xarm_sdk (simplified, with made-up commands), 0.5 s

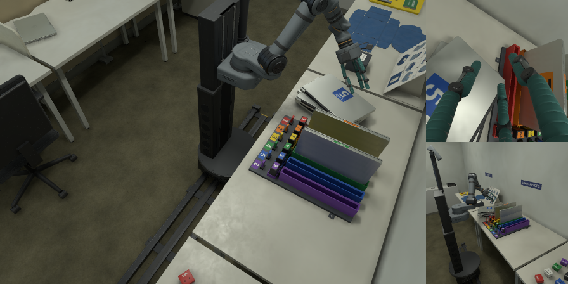R 595 136 228, 67 -32 -67, 60 -29 74, 60. Base. Camera 589 -1126 1192, -33 51 -79, 84 54 0
arm.set_servo_cartesian([595.2, 135.6, 227.9, 131.8, 0.2, 64.3])
arm.set_gripper_position(397)
base.move(0.0, 0.0, 0.0)

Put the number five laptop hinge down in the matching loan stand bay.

arm.set_servo_cartesian([681.7, 97.8, 146.3, 131.7, -0.2, 64.2])
base.move(0.0, -0.1, 0.0)
